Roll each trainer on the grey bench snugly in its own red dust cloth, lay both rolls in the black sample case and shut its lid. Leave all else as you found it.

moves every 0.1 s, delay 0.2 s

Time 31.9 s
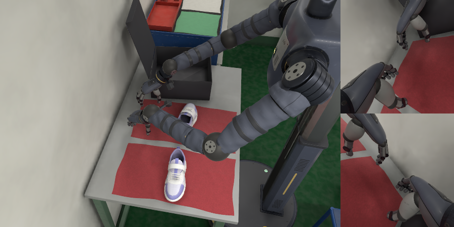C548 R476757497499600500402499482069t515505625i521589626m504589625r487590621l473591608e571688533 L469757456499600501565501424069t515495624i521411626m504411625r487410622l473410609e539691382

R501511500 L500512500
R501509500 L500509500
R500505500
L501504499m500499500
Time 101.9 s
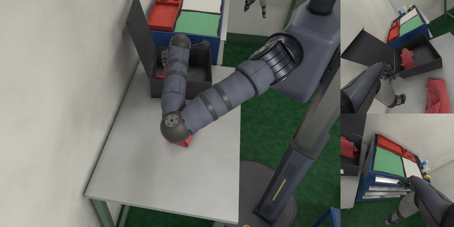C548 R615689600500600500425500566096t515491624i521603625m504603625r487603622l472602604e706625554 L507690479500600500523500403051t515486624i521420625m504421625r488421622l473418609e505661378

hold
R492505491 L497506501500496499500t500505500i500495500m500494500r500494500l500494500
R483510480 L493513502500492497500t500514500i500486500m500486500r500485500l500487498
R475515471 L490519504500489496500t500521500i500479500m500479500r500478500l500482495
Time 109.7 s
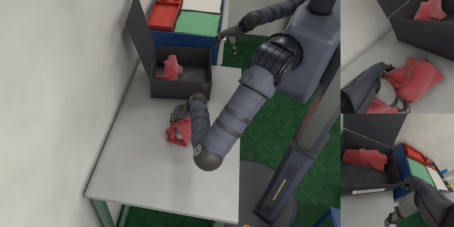C548 R573715554500600500425500566096t515491624i521603625m504603625r487603622l472602604e667661570 L521755467525596510586483453086t515507624i521404626m504408625r487411622l472395602e530687370

Lt500479502
Lt500482501m500509500r500503500
Lt500482501i500512501
hold
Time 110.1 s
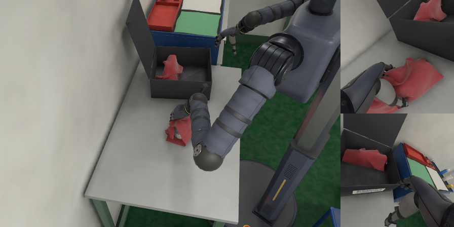C548 R574715554500600500425500566096t515491624i521603625m504603625r487603622l472602604e667661570 L521754467524596511586483453078t515498626i521405626m504407625r487409621l472394601e530687370

hold
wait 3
L500499500
L500493500
L500484501
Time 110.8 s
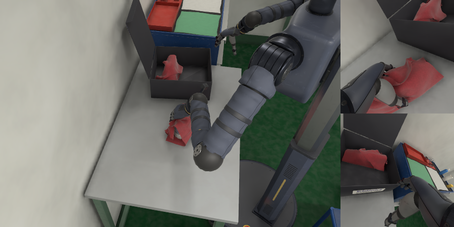C548 R574715554500600500425500566096t515491624i521603625m504603625r487603622l472602604e667661570 L521754467524596511586483453076t515497626i521405626m504407625r487410621l472394601e530687370

L500474503m501509499
L501464506500499500500
L501456510500498500500
L502451514500498500500e486498515
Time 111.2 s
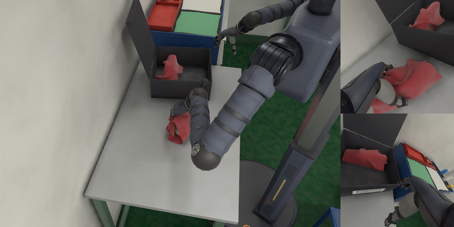C548 R573715554500600500425500566096t515491624i521603625m504603625r487603622l472602604e667661570 L521744468525596511587483453074t515497626i521406626m504408625r487410621l472394601e528685370

R500500500 L502449518500498500500e485501523
L503452521500497500500e486506531
L504456525500497500500
L505466531500496500500
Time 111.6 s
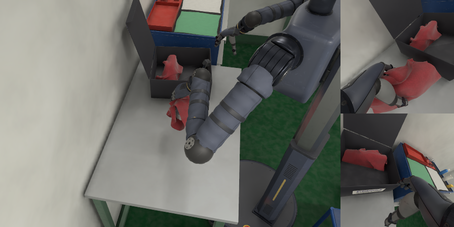C548 R573715554500600500425500566096t515491624i521603625m504603625r487603622l472602604e666661570 L521723476524596512589483457074t515497626i521407626m504409625r487410621l472394601e522686379

L506477539500495499500
L507489547499493499500
L507495552499492500500
L507499554500493501500
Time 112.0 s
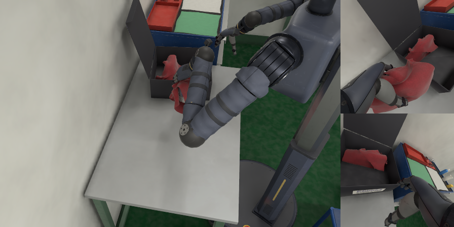C548 R573714554500600500425500566096t515491624i521603625m504603625r487603622l472602604e666661570 L524712492524596513592482464074t515497626i521407626m504409625r487410621l472394601e521693403

L507499554501493501500
L508499553501492500500e511498556
L508500553500492500500e506489554
L508502554500492500500e498479551
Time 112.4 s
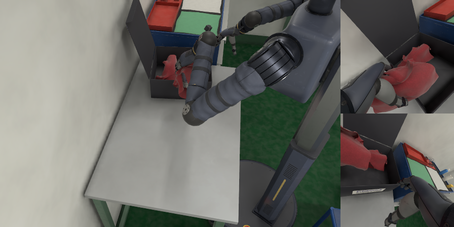C548 R573715554500600500425500566096t515491624i521603625m504603625r487603622l472602604e666661570 L527712515522596516595483474074t515497626i521407626m504409625r487410621l472394601e525695429

L507504553501492500500e500477547
L506510548501493500500e510484541
L506517541501494500500e517492533
L505526529501495500500e518499522
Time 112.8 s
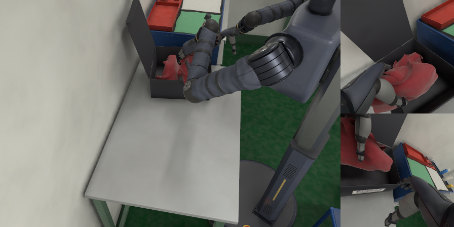C548 R573715554500600500425500566096t515491624i521603625m504603625r487603622l472602604e666661570 L530715538520596518597482485074t515497626i521407626m504409625r487410621l472394601e527686449

L503534518e516504511
L501541508e512508501
L500544502e509509496
L500544499e503505496
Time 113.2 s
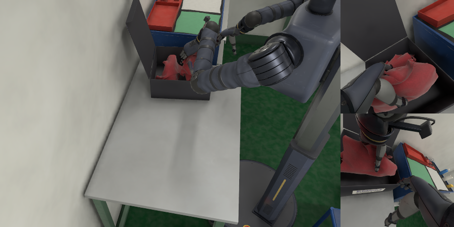C548 R573715554500600500425500566096t515491624i521603625m504603625r487603622l472602604e666661570 L532728547519596519598482490074t515497626i521407626m504409625r487410621l472394601e534687456

L500542499e501502499
L500537499e499499501
L501531499500499500500e498496504
L500521499e497495504
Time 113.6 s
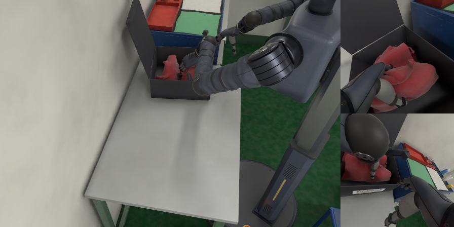C548 R573715554500600500425500566096t515491624i521603625m504603625r487603622l472602604e666661570 L532747547519596519598482490074t515497626i521407626m504409625r487410621l472394601e535688455

L499513499e498497503
Le499499501
L500505499
hold
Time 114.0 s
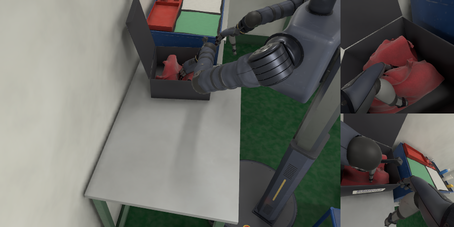C548 R574714553500600500425500566096t515491624i521603625m504603625r487603622l472602604e666661570 L532752547518596520598483490074t515497626i521408626m505409625r487410621l472394601e534686457

L499505499
Lr500503500
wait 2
Lt500484501r500502500
Lt500493501i500502501m499501501r500496501l500501501
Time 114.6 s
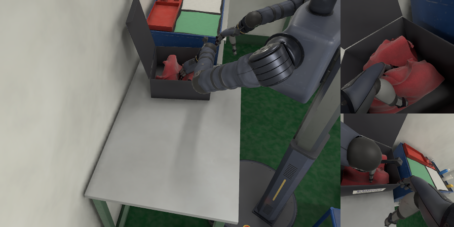C548 R574714554500600500425500566096t515491624i521603625m504603625r487603622l472602604e667661570 L532752547518596520598484490074t515498626i521408626m505409625r487411621l472394601e534686457

Lt500505500i500494501m499492501r500491500l500502502
Lt500511498i500491499m500488500r500490500l500504503
Lt500511497i500491498m500489499r500491500l500503502
Lt500509498i500495499m500495500r500494500
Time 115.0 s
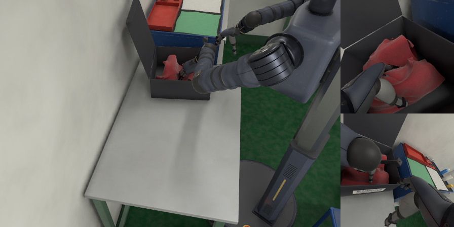C548 R573715554500600500425500566096t515491624i521603625m504603625r487603622l472602604e666661570 L532753547518596519598483490086t515503625i521402626m504402626r487403622l472396602e534687457

Lt500503500m500499500
hold
Lt500498501
Lt500495502i500503501m500501500r500505500l500504502
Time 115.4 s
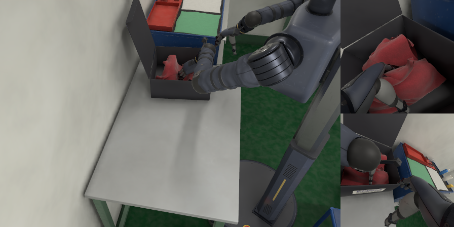C548 R573714554500600500425500566096t515491624i521603625m504603625r487603622l472602604e666661570 L532753547519596519598483490096t515511623i521397625m504397626r487397622l472398603e534687457

Lt500490502i500506501m500503500r500506500l500505502
Lt500490502i500506501
Lt500493501i500502500r500503500l500502501
Lt500496501m500501500
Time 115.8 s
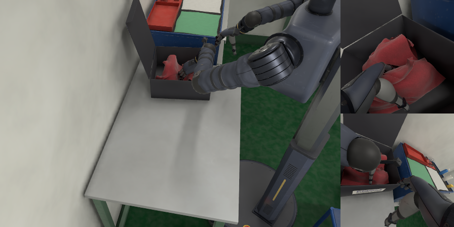C548 R573714554500600500425500566096t515491624i521603625m504603625r487603622l472602604e667661570 L532753547519596519598483490091t515506625i521400626m504399625r487402622l472402605e534687457

L499502500t500498501
Lt499498501i500501501l500493496
Lt499499500
Lt499502500
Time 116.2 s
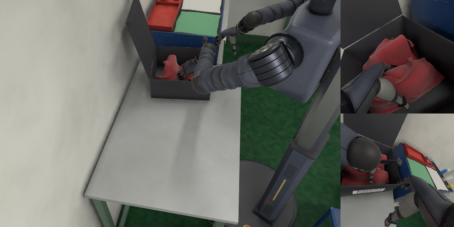C548 R573715554500600500425500566096t515491624i521603625m504603625r487603622l472602604e667661570 L531753547519596519598483490088t516504625i521401626m504400625r487403622l472401605e534687457

Ll500497498
Lt500502500m500499500l500498499
Li500500499l500498499
Lt500501500
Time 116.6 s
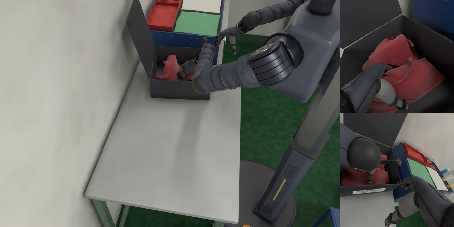C548 R573715554500600500425500566096t515491624i521603625m504603625r487603622l472602604e666661570 L532753547519596519598483490091t515506625i521400626m504400625r487404622l472394601e534687457

Ll500502501
Li500499500
Lr500501500
Ll500498499
R500491500 L499493498
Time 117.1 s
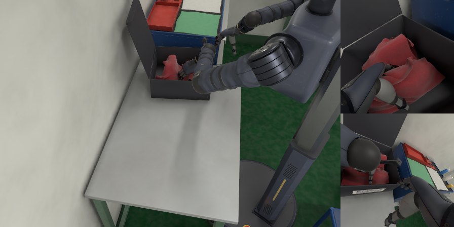C548 R573715554500600500425500566096t515491624i521603625m504603625r487603622l472602604e667661570 L532753547519596519598483490092t515507625i521399625m504399625r487404622l472395602e534687457

R500478500 L497484496
R500465499 L494472495l500502501
R501456499 L492464493t500502500i500498500m500498500r500493500l501505503
R500455499 L491459491e479489491
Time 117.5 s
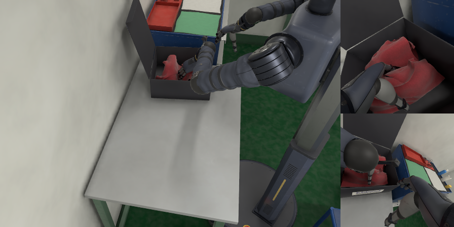C548 R573706554500600500425500566096t515491624i521603625m504603625r487603622l472602604e666658571 L531747546519596519598483490092t515507625i521400626m504399625r487404622l472394601e531686455

R500461500 L491458488501500500500r500494500e478488490
R500475500 L488458485503499500500t500501500l500501501
R500489500 L484460478506497500500t500501500
L480463471510496501500
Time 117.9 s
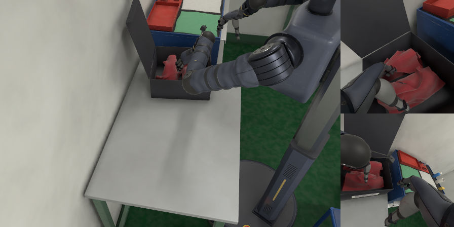C548 R574690554500600500425500566096t515491624i521603625m504603625r487603622l472602604e665652573 L526729541518596522598483491096t515509624i521398625m504398625r487397622l472398603e522682449

L477466464513494501500
L475468460515493501500e478499448
L475469459515493501500e480496445
L474469461515493501500e485495445
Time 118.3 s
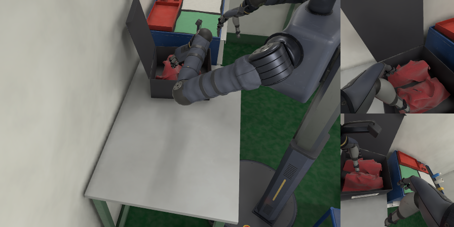C548 R574690554500600500425501566096t515491624i521603625m504603625r487603622l472602604e664652573 L517713527514591540599486496096t515509624i521398625m504398625r487397622l472399604e512682431

L472470464515493501500e489493447
L467471470515493501500e492490451
L462472477514494501500e494488458
L457473483514494501500e495487465
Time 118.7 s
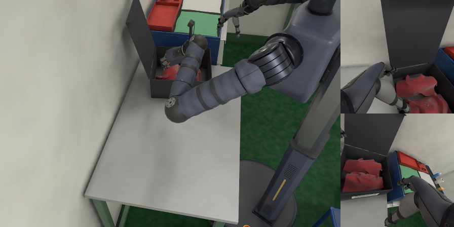C548 R574690554500600500425500566096t515491624i521603625m504603625r487603622l472602604e664652573 L504700513508579561599488503096t515509624i521398625m504398625r487397622l472399604e507678408

L453474488514494501500e495487471
L451475491513494501500e496487477
L452474491513494501500
L453475491513494501500
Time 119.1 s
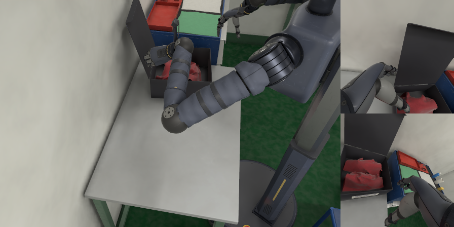C548 R574690554500600500425500566096t515491624i521603625m504603625r487603622l472602604e664652573 L484688508501566576599488509096t515509624i521398625m504398625r487397622l472399604e505673395

L454476491513494501500
L459479492511495501500
L467483494509495501500
L480489496506497501500
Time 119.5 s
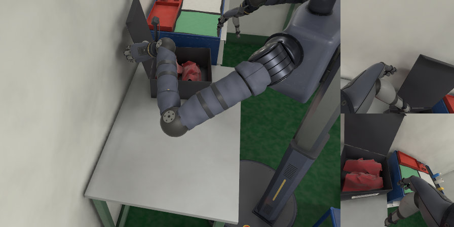C548 R574690554500600500425500566096t515491624i521603625m504603625r487603622l472602604e664652573 L464677505494551586598486515096t515509624i521398625m504397625r487397622l472399604e504669390

L492495498
hold
hold
hold
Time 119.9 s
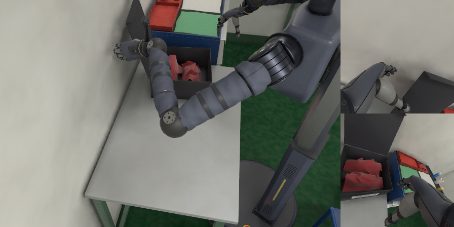C548 R574690554500600500425500566096t515491624i521603625m504603625r487603622l472602604e664652573 L459674504491546588598486517096t515509624i521398625m504397625r487397622l472399604e504669389

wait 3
L501500501
Le499498500
hold
L500500500
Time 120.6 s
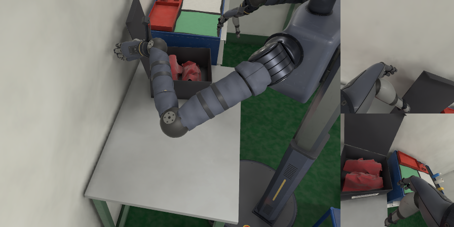C548 R574690554500600500425500566096t515491624i521603625m504603625r487603622l472602604e664652573 L459674504491546588598486517096t515509624i521398625m504397625r487397622l472399604e504669389

hold
L501500502t500495500i500503500m500505500r500505500l500504502
L501500509t500488500i500510500m500512500r500512500l500510505
L501500517t500488500i500511500m500512500r500511500l500510504
L501500525t500489500i500510500m500512500r500511500l500511503
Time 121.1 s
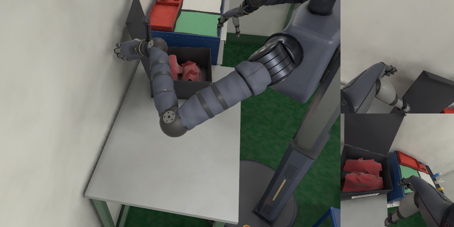C548 R573690554500600500425500566096t515491624i521603625m504603625r487603622l472602604e664652573 L459674505491546588598486517090t515506625i521401626m504401625r487400622l473402606e504669391

L502500528t500487500i500511500m500512500r500512500l500512501
R500500500 L502500526t500486500i500510500m500512500r500512500l500513500
L502499520t500489500i500510500m500512500r500512500l500511500
L501499511t500490500i500511500m500511500r500512500l500504500e498499511
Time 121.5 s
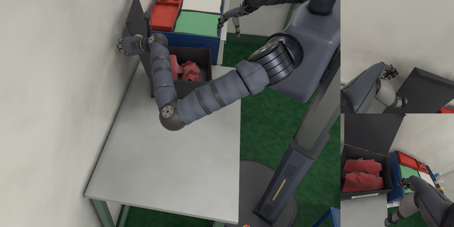C548 R573690554500600500425500566096t515491624i521603625m504603625r487603622l472602604e664652573 L460674515491546588598486516058t515489625i521416626m504417626r487416622l473418609e504672402

Lt500492500i500511500m500505500r500505500l500504500
Lt500498500i500506500m500504500r500505500
Lm500501500
Lt500495499i500504499m500504499
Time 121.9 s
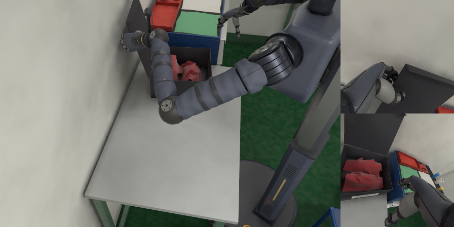C548 R574690554500600500425500566096t515491624i521603625m504603625r487603622l472602604e664652573 L460674519491546588598487517034t515477625i521429626m504429626r487428622l472427609e503672405

Lt500499500i500501500m500501500
L506499500500501502500t500494499i500504499m500502499
L516497499501502506500t500501500i500499500m500499500
L527497497502504510500
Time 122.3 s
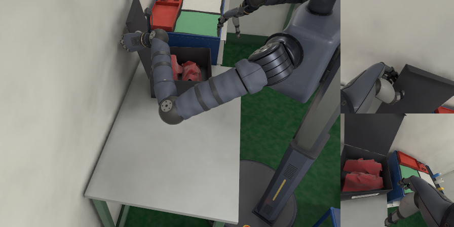C548 R573690554500600500425500566096t515491624i521603625m504603625r487603622l472602604e664652573 L460674519491546588598487517029t515475624i521432625m504431625r487430622l472428609e503672405

L535497497502506514500
L541498497501507516500
L543501497501507517500e510511487
L543505498501507518500e511511488
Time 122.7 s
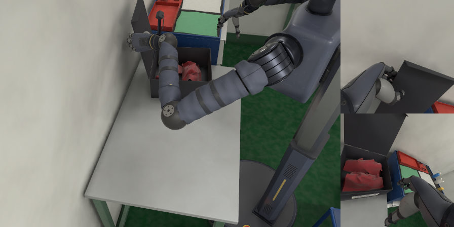C548 R573690554500600500425501566096t515491624i521603625m504603625r487603622l472602604e664652573 L472673518490543590599503510030t515476624i521431625m504431625r487430622l472428609e507677400

L543507498500507518500
L543510498499507517500
L541514498499507517500
L540517498499507518500
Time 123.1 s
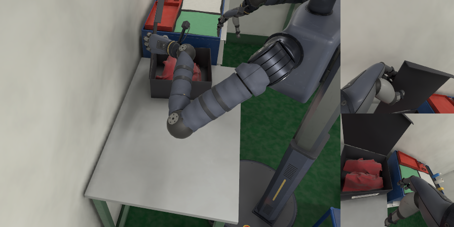C548 R573690554500600500425501566096t515491624i521603625m504603625r487603622l472602604e664652573 L491675517488540591596529500030t515476624i521431625m504431625r487430622l472428609e512682395

L539520498498507518500e514512491
L537523498497507517500
L534526498497506517500
L532529498497506518500
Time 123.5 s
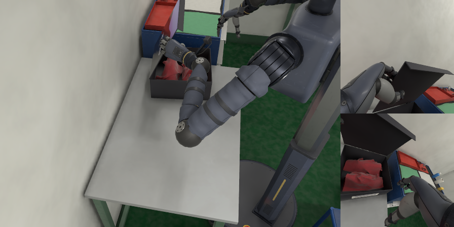C548 R574690554500600500425501566096t515491624i521603625m504603625r487603622l472602604e664652573 L508682516487539591584553489030t515476624i521431625m504431625r487430622l472428609e519688391

L531530498496505518500e513510496
L529532499496505518500e511508498
L525534499496505517500t500499500e510508499
L521534499495504516500e509507501
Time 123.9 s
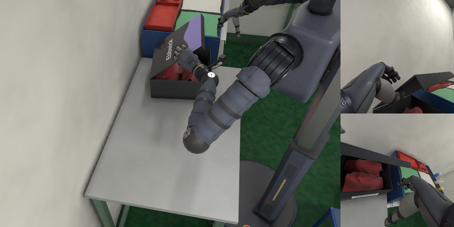C548 R574690554500600500425500566096t515491624i521603625m504603625r487603622l472602604e664652573 L522695515484540590566572480031t515476624i521431625m504431625r487431622l472428609e525693389

L518532499495503515500e507506502
L515529499496502514500e506505504
L512527500496502512500
L508525500496502511500
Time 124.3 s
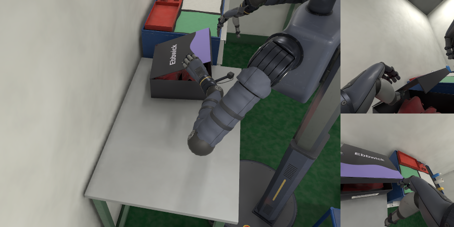C548 R573690554500600500425500566096t515491624i521603625m504603625r487603622l472602604e664652573 L531709515479542588546584472031t515476624i521431625m504431625r487431622l472428609e528696390

L507525500496501511500t500498500
L506522500497501509500
L504518499497501507500
L502511499498500505500
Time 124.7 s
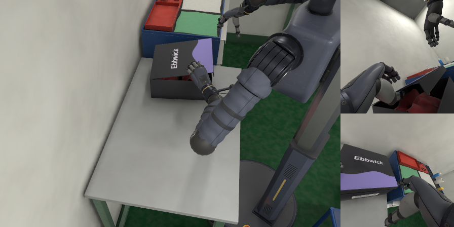C548 R573690554500600500425500566096t515491624i521603625m504603625r487603622l472602604e664652573 L534720514473542587531589466030t515476624i521431625m504431625r487431622l472428609e530698392

hold
L501500500500500500500
L500500500
hold
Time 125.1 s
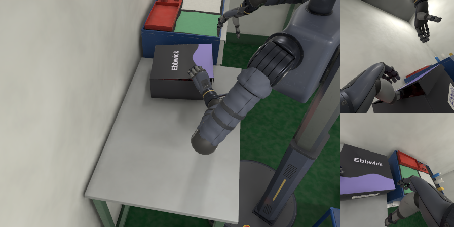C548 R573690554500600500425500566096t515491624i521603625m504603625r487603622l472602604e664652573 L535724514471542586526590464030t515475624i521431625m504431625r487431622l472428609e531698393

hold
L500499498
L500499494
L499500490
L499500486
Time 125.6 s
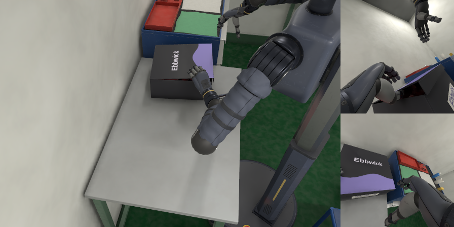C548 R574690554500600500425500566096t515491624i521603625m504603625r487603622l472602604e664652573 L535724513471542586526590464030t515475624i521431625m504431625r487431622l472428609e531698392

L499500483t500500501
L499498481
L499495477t500501500
L498492472t500500499
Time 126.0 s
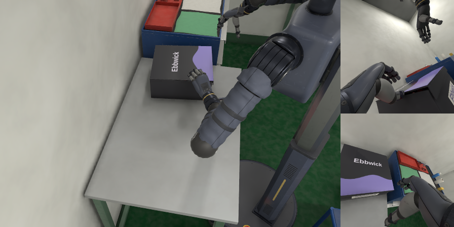C548 R573690554500600500425500566096t515491624i521603625m504603625r487603622l472602604e664652573 L534724506471543586526590464030t515475625i521431625m504431625r487431622l472428609e529695387

L498490471
L498490474
L499493482
hold
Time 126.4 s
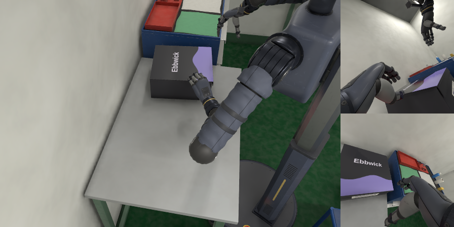C548 R573690554500600500425500566096t515491624i521603625m504603625r487603622l472602604e664652573 L534720495471543586526590464030t515475624i521431625m504431625r487431622l472428609e527689377

hold
L500500501
hold
hold
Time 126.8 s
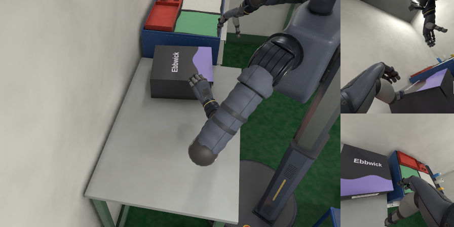C548 R574690554500600500425500566096t515491624i521603625m504603625r487603622l472602604e664652573 L534719493471543586526590464030t515475624i521431625m504431625r487431622l472428609e527688375

L500499499
hold
hold
L500500499t500502500i500499500m500499500r500498500l500499500
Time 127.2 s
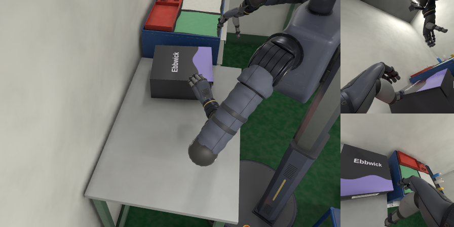C548 R574690554500600500425500566096t515491624i521603625m504603625r487603622l472602604e664652573 L534719493471542586526590464030t515475624i521431625m504431625r487431622l472428609e527687375

L500498494t500510500i500490500m500490500r500490500l500491500
L501494488t500518500i500482500m500484500r501487500l500483500
L502491481t500524500i500476500m500478500r501481500l500481498
L502488476t500526499i500477500m500474500r500479500l500482495
L503487474t500525496i500475495m500478499r500473497l500483491
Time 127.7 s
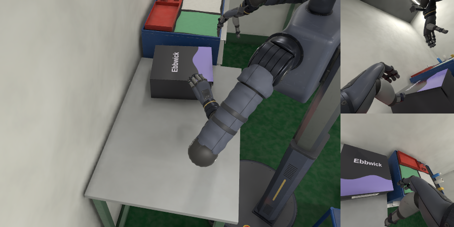C548 R573690554500600500425500566096t515491624i521603625m504603625r487603622l472602604e664652573 L534717489471543586526590464056t515489624i521417626m504418625r488419622l472413610e526684371

L503488474t500521493i500478491m500476492r500472491l499476484
L502489477t500522488i500476483m500476485r500471484l498477482
L502490480t499520486i500480485
L501492485t499513489i500488490m500489492
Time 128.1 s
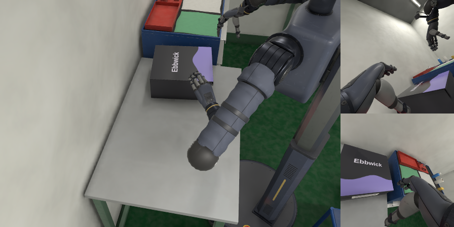C548 R573690554500600500425500566096t515491624i521603625m504603625r487603622l472602604e664652573 L535712478471543586526590464096t515519620i521387621m504387621r488385616l472390598e525676363

L501495490t500505494i500495495m500494496r500496496
L501498495t501502497m500496497l499496496
L500499498
Ll499496495
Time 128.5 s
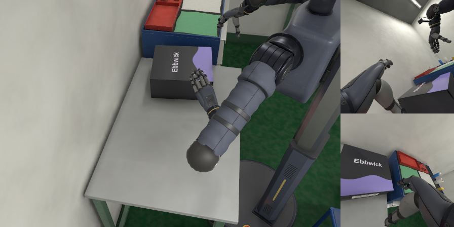C548 R574690554500600500425500566096t515491624i521603625m504603625r487603622l472602604e664652573 L535709472471543586526590464096t514536607i521371608m504371609r487370605l471381590e524672360

Ll499496496
hold
hold
hold
